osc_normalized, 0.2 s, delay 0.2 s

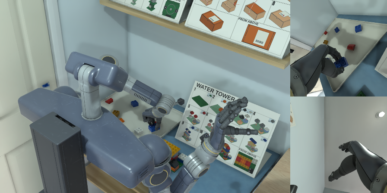R 293 -415 530, 53 -74 42, -13 41 90, 96, tips 15 -12 123, 21 106 124, 4 106 125, -13 107 122, -28 104 102. L 502 112 77, 0 0 -100, -34 -94 0, 25, tips 15 -27 124, 24 -67 125, 7 -67 125, -10 -41 57, -21 -41 52. Base. Camera -584 -744 1229, 62 53 -58, 65 -76 1

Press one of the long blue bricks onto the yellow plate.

[-0.001, -0.002, 0.000, 0.000, 0.000, 0.000, -1.00, 0.000, 0.000, 0.000, 0.000, 0.000, 0.000, 0.000, 0.000, 0.000, 0.000, 0.000, 0.000, 0.000, 0.000, 0.000, -0.099, -0.156, 0.081, 0.002, -0.002, -0.327, 0.78, 0.000, 0.000, 0.000, 0.000, 0.000, 0.000, 0.000, 0.000, 0.000, -0.006, -0.009, -0.007, -0.004, -0.011, -0.010, 0.000, 0.000, 0.000]
